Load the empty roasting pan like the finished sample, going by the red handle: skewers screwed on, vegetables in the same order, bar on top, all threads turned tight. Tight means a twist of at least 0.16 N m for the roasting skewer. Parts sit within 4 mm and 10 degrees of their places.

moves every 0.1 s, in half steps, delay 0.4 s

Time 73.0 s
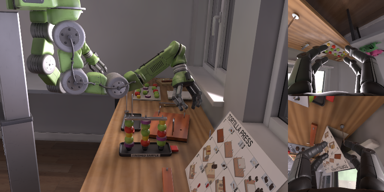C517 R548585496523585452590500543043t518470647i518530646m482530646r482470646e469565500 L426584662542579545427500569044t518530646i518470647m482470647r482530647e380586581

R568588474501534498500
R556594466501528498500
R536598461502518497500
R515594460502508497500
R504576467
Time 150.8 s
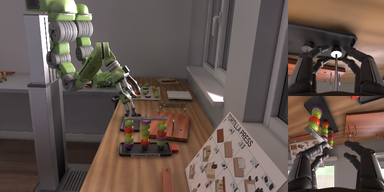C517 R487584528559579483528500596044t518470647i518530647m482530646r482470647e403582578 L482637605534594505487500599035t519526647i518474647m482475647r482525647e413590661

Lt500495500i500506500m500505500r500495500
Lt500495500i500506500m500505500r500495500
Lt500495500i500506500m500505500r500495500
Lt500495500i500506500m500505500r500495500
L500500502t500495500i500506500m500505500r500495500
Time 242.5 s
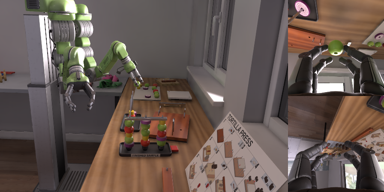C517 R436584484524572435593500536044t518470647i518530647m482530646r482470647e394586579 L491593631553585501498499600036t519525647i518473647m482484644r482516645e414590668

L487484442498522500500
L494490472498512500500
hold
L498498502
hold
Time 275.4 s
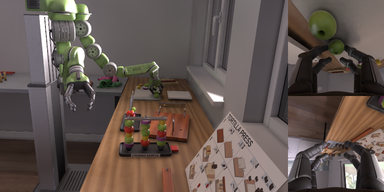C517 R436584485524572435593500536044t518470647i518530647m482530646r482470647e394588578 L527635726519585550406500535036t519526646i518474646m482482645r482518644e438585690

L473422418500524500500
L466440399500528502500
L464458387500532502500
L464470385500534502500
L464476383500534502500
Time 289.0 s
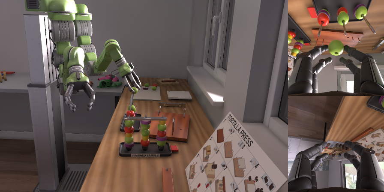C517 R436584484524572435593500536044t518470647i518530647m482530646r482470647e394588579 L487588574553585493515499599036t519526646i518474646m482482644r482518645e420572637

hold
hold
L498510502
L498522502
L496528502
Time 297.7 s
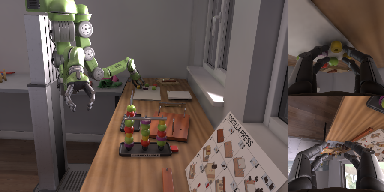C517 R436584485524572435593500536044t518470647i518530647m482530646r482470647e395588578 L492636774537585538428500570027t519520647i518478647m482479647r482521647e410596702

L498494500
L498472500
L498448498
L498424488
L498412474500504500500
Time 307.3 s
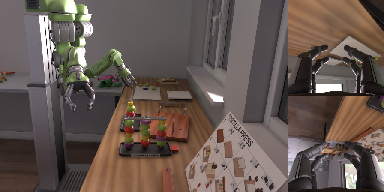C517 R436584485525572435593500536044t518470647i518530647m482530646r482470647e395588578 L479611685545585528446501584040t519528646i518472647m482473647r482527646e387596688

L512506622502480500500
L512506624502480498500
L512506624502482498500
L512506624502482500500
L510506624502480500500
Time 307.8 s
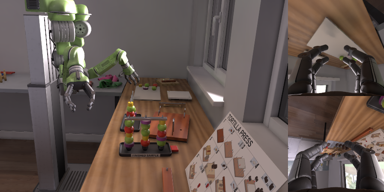C517 R436584485525572435593500536044t518470647i518530647m482530646r482470647e395588578 L482613718539585535433500574040t519528646i518472647m482473647r482527646e392597687

L510506626502480500500
L512506624502482500500
L512506622502482500500
L512508622502482500500
L516516612500486500500
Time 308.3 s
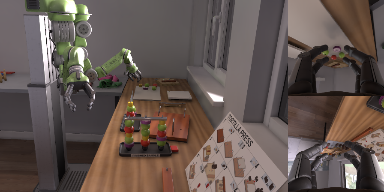C517 R436584485525572435593500536044t518470647i518530647m482530646r482470647e395588578 L486615750533585541421501562040t519528646i518472647m482473647r482527646e405596695

L520524600500488498500
L519526576
L515520550
L508510524
hold
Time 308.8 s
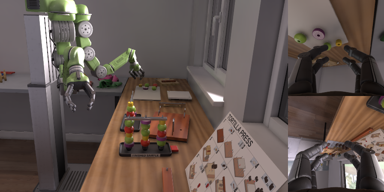C517 R436584485525572435593500536044t518470647i518530647m482530646r482470647e395588578 L491620784526585545413500549040t519528646i518472647m482473647r482527646e418591709

hold
hold
L502512506502500500500i500501500m500501500
L504528512t500497499i500506498m500506498r500495499
L504542512t500499500i500502500m500501500r500499500
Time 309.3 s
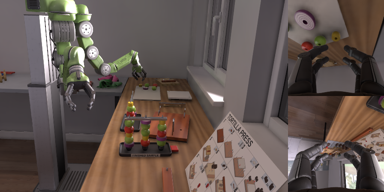C517 R436584485525572435593500536044t518470647i518530647m482530646r482470647e395588578 L493623790526585546412500548040t519528646i518472647m482473647r482527646e421589713

L504548510t500497499i500505499m500504499r500496499
L502542506t500501501i500498501m500498501r500501501
L498530500t500501501
L496516498r500502501
hold
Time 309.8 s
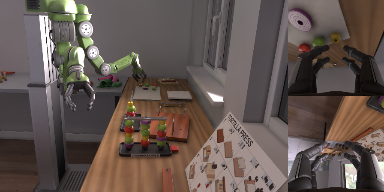C517 R436584485525572435593500536044t518470647i518530647m482530646r482470647e395588578 L494630792525585546412500548035t519526646i518475646m482475646r482525646e421589713

hold
hold
hold
hold
L500498498
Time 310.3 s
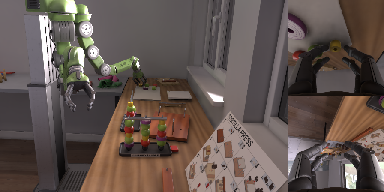C517 R436584485524572435593500536044t518470647i518530647m482530646r482470647e395588578 L495635793526585547412500548037t519527647i518474647m482474647r482526647e421590713

hold
L498498498
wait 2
L498502498t500494500i500506500m500506500r500494500
L498504498t500489500i500511500m500510500r500489500
Lt500496499i500505499m500505499r500495499
L500500498t500499500i500501500m500501500r500499500
Lt500498499i500502499m500501500r500499500
Lt500494499i500507498m500506499r500494499
Lt500492498i500511497m500509497r500490497
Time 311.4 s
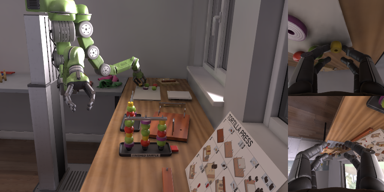C517 R436584485525572435593500536044t518470647i518530647m482530646r482470647e395588578 L494636792526585547412500548026t519521647i518479647m482481646r482519647e421590713

L498494500
L498474500
L498450498
L498426490500502502500m500501500
L498414476500506502500
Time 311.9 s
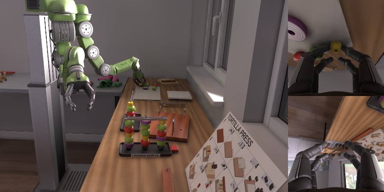C517 R436584485524572435593500536044t518470647i518530647m482530646r482470647e395588578 L495636792525585547412500548024t519520647i518479647m482488644r482511644e421590713

L495426446500510500500
L495446414500516500500
L494464392500520500500
L494476382500522500500
L494480378498524502500
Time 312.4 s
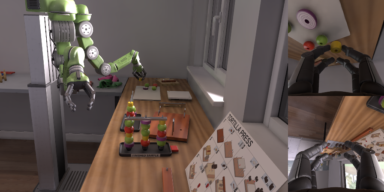C517 R436584485524572435593500536044t518470647i518530647m482530646r482470647e395588578 L494618786527585546414500552024t519520647i518480647m482490644r482510644e420589711

L494482380498524502500
L494482380498524500500
L492482378498524500500
L492482378500524500500
L494482378498524500500
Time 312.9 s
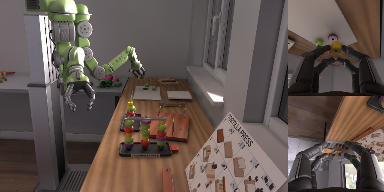C517 R436584485524572435593500536044t518470647i518530647m482530646r482470647e395588578 L493611755536585540427499568024t519520647i518480647m482490644r482510644e411594698

L494482378498524500500
L494482380498524500500
L492482380498524502500
Re500498500 L492480378498524500500e494502488
L492482378498524500500
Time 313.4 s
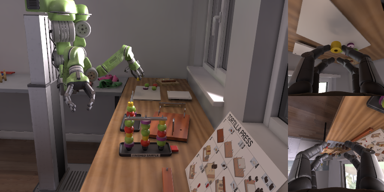C517 R436584485524572435593500536044t518470647i518530647m482530646r482470647e395588578 L492606722544585531443499582024t519520647i518480647m482490644r482510644e402595689

L494482378498524500500
L494480378498524500500
L492482378498524500500
L492480378500524500500
L492482378500524502500
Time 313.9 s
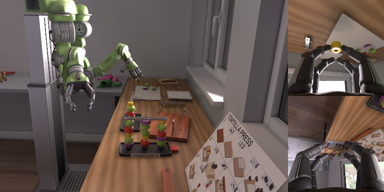C517 R436584485524572435593500536044t518470647i518530647m482530646r482470647e395588578 L490601690549585521462499592024t519520647i518480647m482490644r482510644e400595686

L492480378498524502500
L492480380498526500500
L492480380498526500500
L492480378498524500500
L492480380498524500500
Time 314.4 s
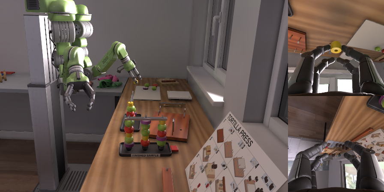C517 R436584484524572435593500536044t518470647i518530647m482530646r482470647e395588578 L489596656552585511482499598024t519520647i518480647m482490644r482510644e405592679

L492480382498524500500
L492482390498522500500
L492484402498520500500
L493486422498516500500
L495488442498512500500
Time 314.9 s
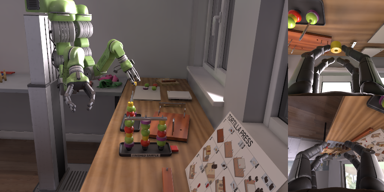C517 R436584484524572435593500536044t518470647i518530647m482530646r482470647e395588578 L487591623553585499504499600024t519520647i518480647m482490644r482510644e413587666

L495494470498508500500
L496496492
L498498502
hold
hold
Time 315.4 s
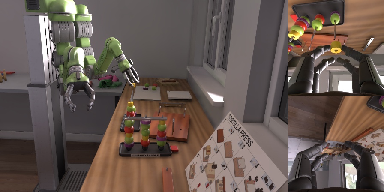C517 R436584484524572435593500536044t518470647i518530647m482530646r482470647e395588578 L486588604552585492516499599024t519520647i518480647m482490644r482510644e416583656

hold
hold
L498500504
hold
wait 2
L498510502
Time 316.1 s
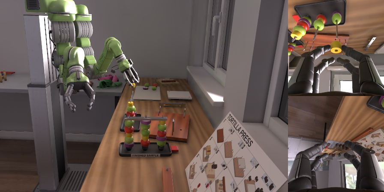C517 R436584484524572435593500536044t518470647i518530647m482530646r482470647e395588578 L486588604552585491517500599024t519520647i518480647m482490644r482510644e416583656

L500522502498500498500
L500526502
L498526504
L498528504
L498536502
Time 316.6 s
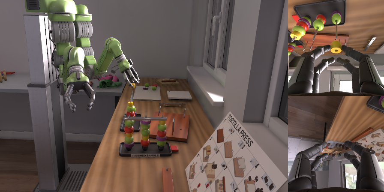C517 R436584484525572435593500536044t518470647i518530647m482530646r482470647e395588578 L486590604552585491517500599024t519520647i518480647m482490644r482510644e416585657

L498552502
L498566502
L498574502
L496576502
L496564502
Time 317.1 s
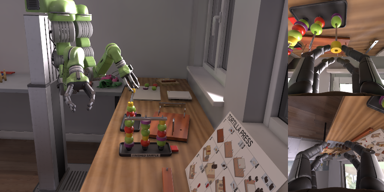C517 R436584484525572435593500536044t518470647i518530647m482530646r482470647e395588578 L486599604552585491517500599024t519520647i518480647m482490644r482510644e413589661

L498546502
L498524502
hold
hold
hold
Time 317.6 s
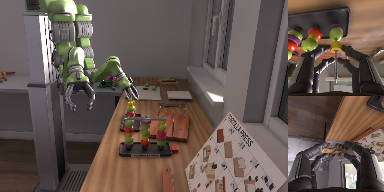C517 R436584484525572435593500536044t518470647i518530647m482530646r482470647e395588578 L486618604552585491517500599024t519520647i518480647m482490644r482510644e409594666

hold
Lt500495498i500507498
L498500502t500498499i500502499
Lt500501500i500499500m500499500r500501500
Lt500501500i500499500m500498500r500502500
Lt500502500i500499500m500497500r500503500
L496498502t500502500i500498500m500497500r500503500
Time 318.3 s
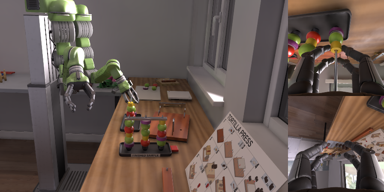C517 R436584484525572435593500536044t518470647i518530647m482530646r482470647e395588578 L486620604552585491517501599024t519520647i518480647m482490644r482510644e408594667

L474496508t500505500i500495500m500492501r500508501
L452492519t500508500i500492500m500486502r500514502
L439488543502496500500t500506500i500495500m500487502r500514502
L439486569502490500500i500497500m500490502r500510502
L464490599500484500500
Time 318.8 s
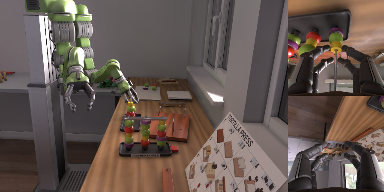C517 R436584484524572435593500536044t518470647i518530647m482530646r482470647e395588578 L484620605552585490517501599032t519524647i518476647m482485644r482514644e407595668

L496494618500482500500r500503501
L520498626500480500500
L532500623502480500500m500499500
L536500623502480500500
L536500623502478500500
